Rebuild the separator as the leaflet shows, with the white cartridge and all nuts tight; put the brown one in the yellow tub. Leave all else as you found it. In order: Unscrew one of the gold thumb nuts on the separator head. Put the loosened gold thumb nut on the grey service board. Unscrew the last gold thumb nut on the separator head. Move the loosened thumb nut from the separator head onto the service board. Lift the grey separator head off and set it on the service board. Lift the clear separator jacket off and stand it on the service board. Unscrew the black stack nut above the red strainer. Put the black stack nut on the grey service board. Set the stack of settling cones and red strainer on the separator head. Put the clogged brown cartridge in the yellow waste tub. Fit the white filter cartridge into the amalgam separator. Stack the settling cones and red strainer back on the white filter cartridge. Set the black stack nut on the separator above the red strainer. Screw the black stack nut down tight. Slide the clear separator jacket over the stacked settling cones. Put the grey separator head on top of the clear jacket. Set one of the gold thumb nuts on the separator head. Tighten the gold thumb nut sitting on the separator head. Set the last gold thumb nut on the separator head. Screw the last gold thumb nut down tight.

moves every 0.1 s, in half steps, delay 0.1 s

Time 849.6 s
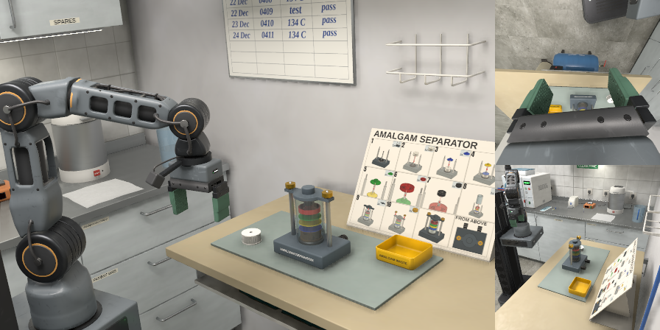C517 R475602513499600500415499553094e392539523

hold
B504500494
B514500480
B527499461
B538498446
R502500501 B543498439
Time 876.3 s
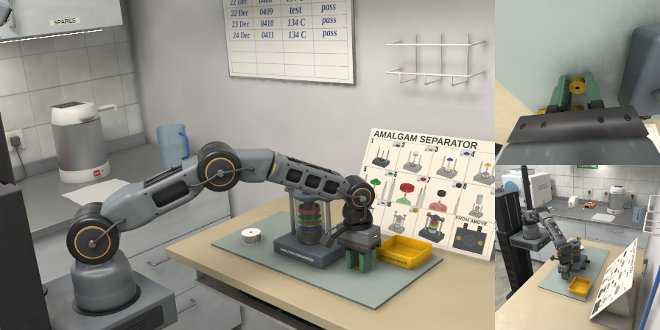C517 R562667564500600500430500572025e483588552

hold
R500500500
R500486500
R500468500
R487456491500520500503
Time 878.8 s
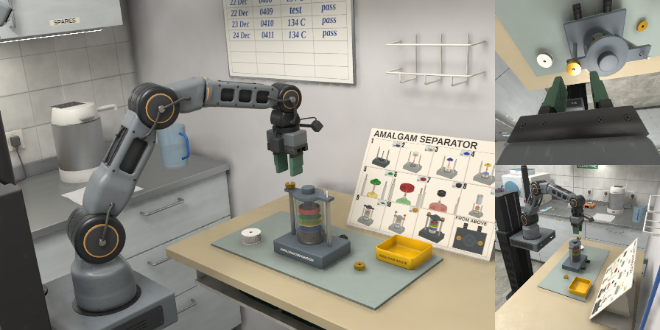C517 R524613602500600500565500424040e450553561

R501500498
hold
R500512500
R500532500
R500548500
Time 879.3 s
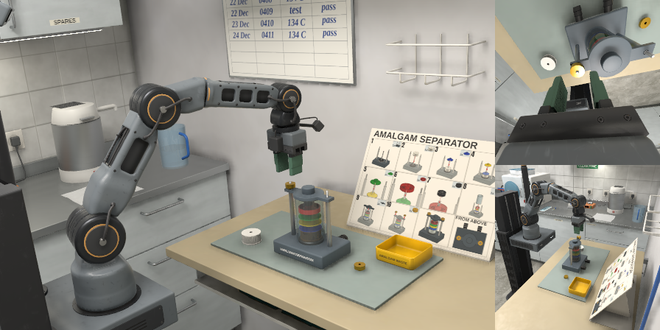C517 R524614601500600500565500424040e450553561

R502550501500502500500
R500536500500502500476
R500516500
hold
hold
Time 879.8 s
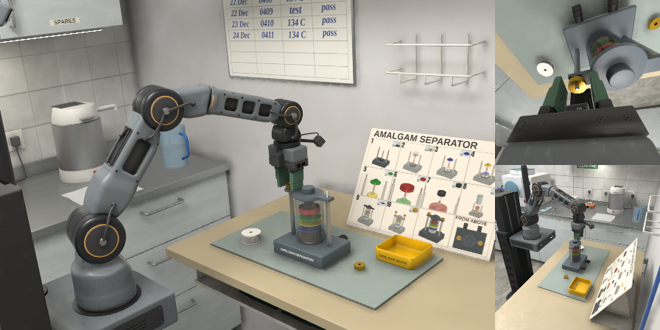C517 R524623601500600500564500423029e451554562

hold
hold
R500500500500472500500
R500500500500424500500
R500500500500390500500
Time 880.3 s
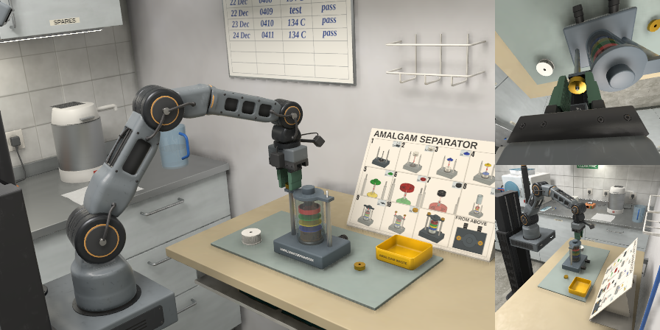C517 R524623601500600500575500434027e451554562

R500500500500380500500
R500498500500380500500
R500498500498378499500
R500498500498378499500
R500498500498378499500
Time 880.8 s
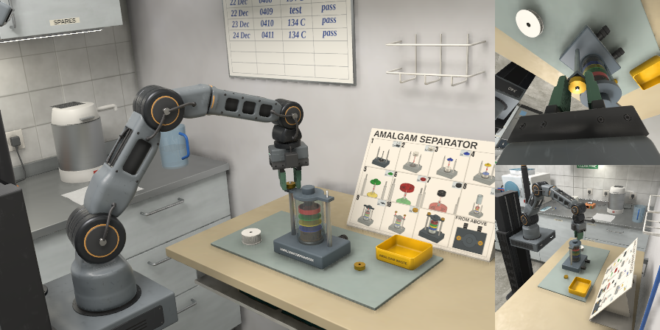C517 R525623601499600500593501537027e451554562

R498498499500378500500
R498500499500380500500
R498500499500378500500
R498500499498380499500
R498498499498378499500
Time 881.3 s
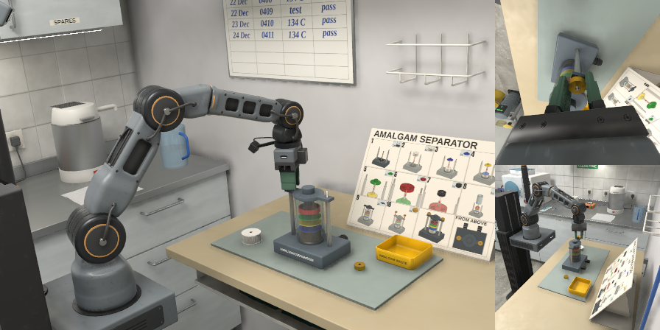C517 R525623602499600500507500600027e451554562

R498498499498378499500
R498498499498378499500
R498500499498380499500
R499500497498380499500
R499500497498378499500
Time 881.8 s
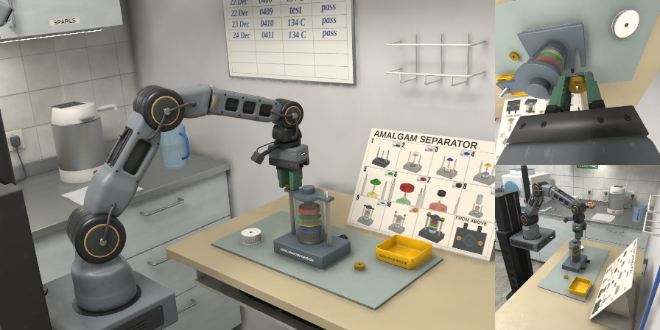C517 R525623602499600500408499540027e451554562

R499500497499378497500
R499500497499378497500
R499500497499378497500
R499500497499378497500
R501500498499380497500
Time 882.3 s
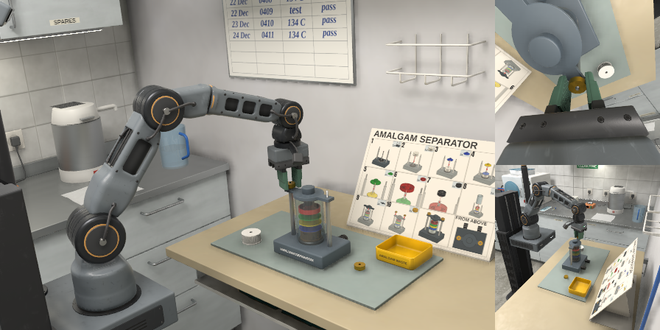C517 R524623602499600500417500444027e451554562

R501498498498378499500
R501498498500378500500
R501498498500380500500
R501498498500402500510
R501500498501444498508
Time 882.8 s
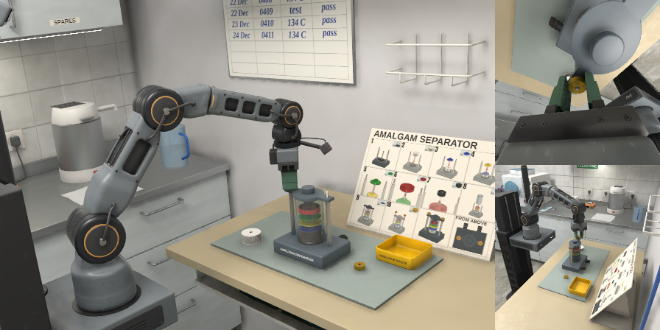C517 R524623602499600500513500401027e451554562

R501500498501504498500
R500500500500568500500
R500500500499608502500
R500500500500620500500
R500500500500622500500
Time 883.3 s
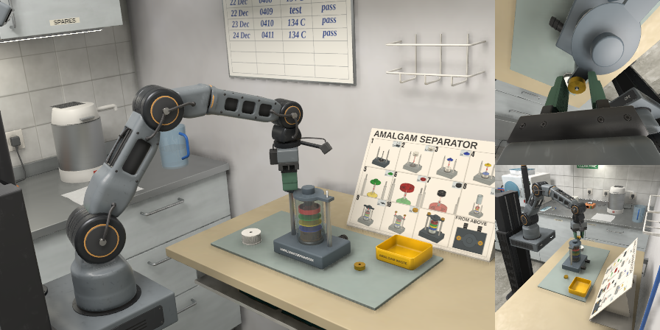C517 R524623601500600500462500407035e451554562

R499498502502622501500
R499500502502622501500
R500500500500622500500
R500500500500620500500
R500500500502620501500
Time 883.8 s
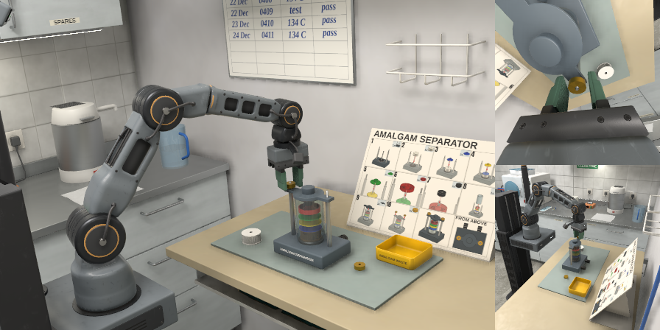C517 R524623601500600500401500484035e451554562

R500500500502620501500
R500500500500622500500
R500500500499622502500
R500500500502622501500
R501500498502622501500
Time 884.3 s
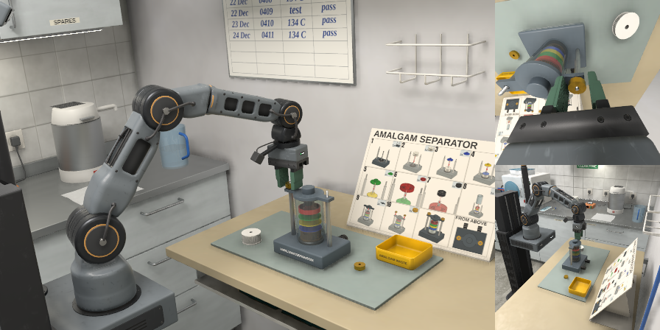C517 R524623602500600500451500587035e451554562

R501500498502622501500
R500500500500622500500
R500500500500622500500
R500500500502622501500
R500500500502620501500
